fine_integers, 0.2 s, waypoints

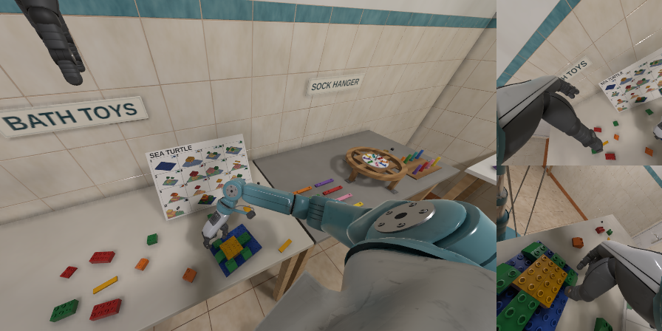R 424 -161 39, 0 0 -100, 2 100 0, 27, tips 15 18 124, 15 77 125, 7 43 72. L 472 -32 598, 0 0 -100, -100 0 0, 96, tips 15 12 123, 21 -106 124, 4 -106 125. Base. Camera 111 -55 634, 61 -50 -62, -63 -77 0
42376,-16129,3858,336,31406,-53,2663,1536,1841,12432,1507,7689,12530,653,4321,7208,47206,-3200,59839,22206,-22214,14,9600,1519,1197,12310,2118,-10568,12423,409,-10622,12529,0,0,0

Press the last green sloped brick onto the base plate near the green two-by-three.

43618,-16530,6140,3060,31262,-48,2825,1554,1696,12432,1510,7638,12528,653,4365,7331,47196,-3202,59832,22208,-22213,14,9600,1519,1197,12310,2118,-10568,12423,409,-10622,12529,1,2,0
